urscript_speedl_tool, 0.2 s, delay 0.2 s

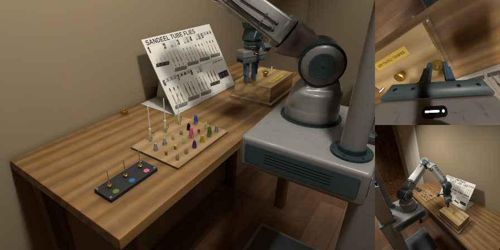R 241 389 1157, 1 100 1, -87 1 -49, 27. Base. Camera 480, -1 46 89, 100 3 0

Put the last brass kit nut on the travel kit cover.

speedl(in_tool([0.000, 0.000, 0.000, 0.00, 0.00, 0.00]), a=5)
rq_move(171)
set_base([0.000, 0.000, 0.00])
